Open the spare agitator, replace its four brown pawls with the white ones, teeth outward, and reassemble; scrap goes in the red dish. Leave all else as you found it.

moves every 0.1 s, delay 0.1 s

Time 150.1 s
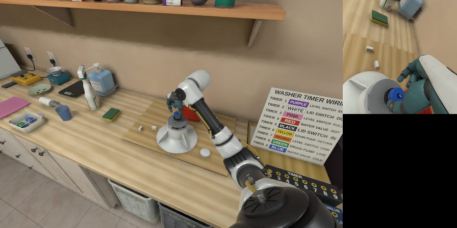C540 R505613390500600500434500575029t517514625i515570625m506544574r490540566l479539559e558608317 E465540

R511499521t497509499i500503500
R512499509t497510499
R518498487t499511499
R513498473t500506499
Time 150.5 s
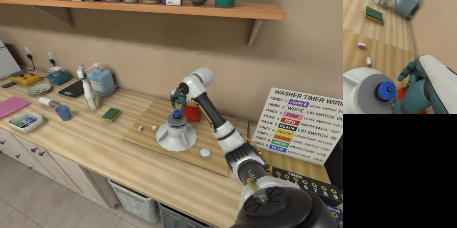C540 R510614394500600500434500575023t514521624i515573625m506544574r490540566l479539559e559606318 E465540

R498497473t501499500
R487497477
R486498477t500497501i501495500
R486498490i501494500
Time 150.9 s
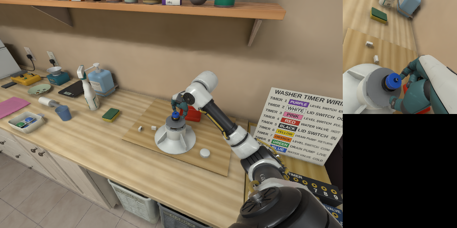C540 R510613384500600501434500575024t515522624i514578625m506544574r490540566l479539559e570604313 E465540

R482498513i501492500
R484498526i501493500
R498499524i500499500
R509499520t502508499i500502500
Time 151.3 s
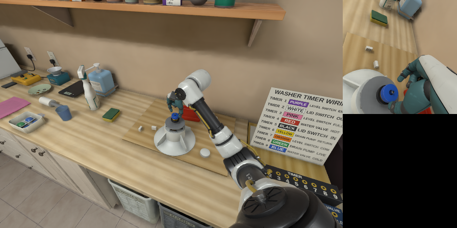C540 R505613391500600500434500575027t513516625i515571626m506544574r490540566l479539559e557608317 E465540

R510499520t503507499
R511498507t501502500
R518498484t500499500
R515497471
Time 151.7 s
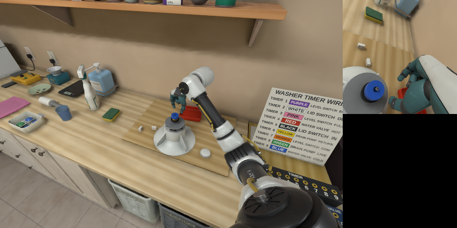C540 R511613393500600500434500575022t515521624i515573626m506544574r490540566l479539559e565604316 E465540

R499497473
R487498478
R486500479
R487499492
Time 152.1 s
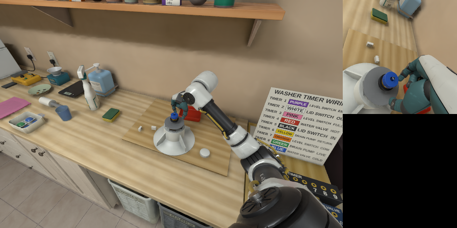C540 R509613384500600501434499575025t515520624i514577626m506544574r490540566l479539559e571605313 E465540

R481499513
R484499525i501495499
R498499523
R509499519t502506500i500499500
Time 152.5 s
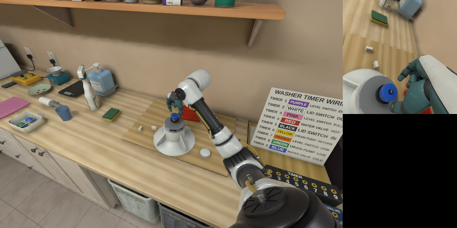C540 R505613390500600500434500575027t513516624i515572625m506544574r490540566l479539559e557608317 E465540

R511498520t502506500i500501500
R507498507t501502500
R503498485
R501498474t500499500
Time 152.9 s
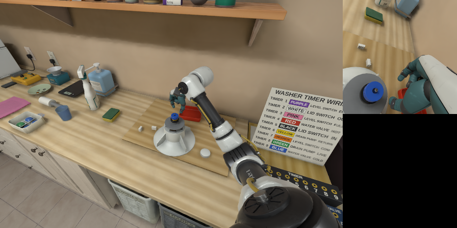C540 R508613394500600500434500575022t515521624i515573625m506544574r490540566l479539559e558606318 E465540

hold
R500498494
hold
hold
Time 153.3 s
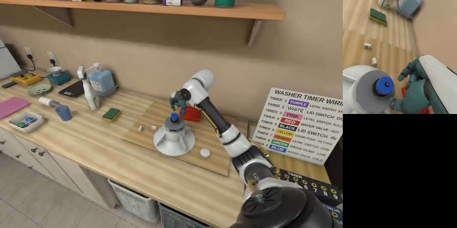C540 R509613389500600501434500575023t515520624i515573625m506544574r490540566l479539559e564606315 E465540

hold
hold
R500498496t500497500i500504500
R499498494
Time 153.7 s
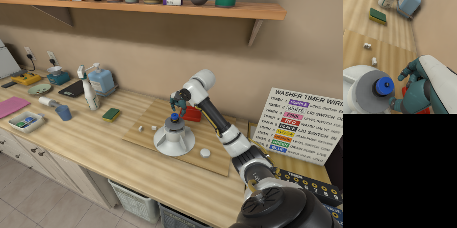C540 R509613389500600500434500575023t515520624i515573625m506544574r490540566l479539559e564606315 E465540

R498498492
R495498490
R493499490t500499500
R491499491
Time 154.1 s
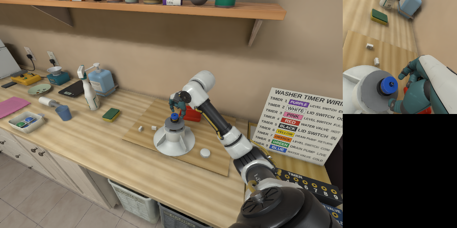C540 R507613385500600500434500575028t515517624i515577625m506544574r490540566l479539559e565607314 E465540

R492499493
R494498494
R496498496
hold
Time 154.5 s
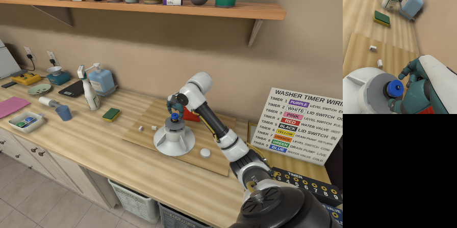C540 R505613383500600500434500575028t515517624i515577625m506544574r490540566l479539559e563609313 E465540

hold
hold
R500498499499499500500t500505500i500496500
R500498499499498500500
R500498499500497500500t500505500i500496500
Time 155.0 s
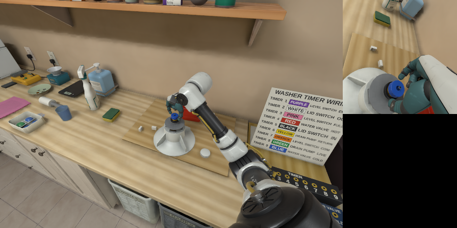C540 R505613383500600500434500575027t515518624i515576625m506544574r490540566l479539559e562609314 E465540

R499498499500497500500t500504500i500496500
R499499499500497500500t500504500i500496500
R499498499500497500500t500504500i500496500
R499497498500497500500t500504500i500496500
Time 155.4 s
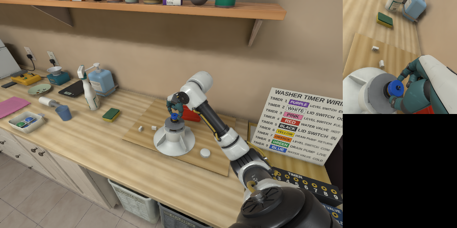C540 R505613383500600499430501572019t515524624i515571625m506544574r490540566l479539559e563608314 E465540

R500495499500497500500t500502500i500499500
R499494499t500508498i501492498m500500498r500500499l500500499
R499493499500500500500t501515496i502486496m500500497r500500497l500500497
Rt501517495i502484496m500500497
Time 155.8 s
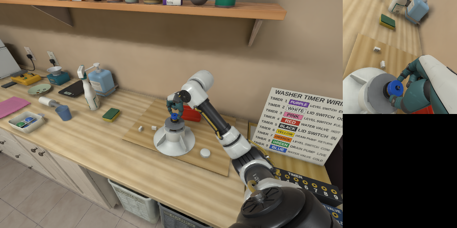C540 R505613383500600499428501569016t515526625i515569625m506544573r490540565l479539559e564607315 E465540

Rt501517495i502483496m500500497r500500497l501500497
Rm500500497r500500497
Rm500500497l501501498
Rm500500497r500500497l500500498
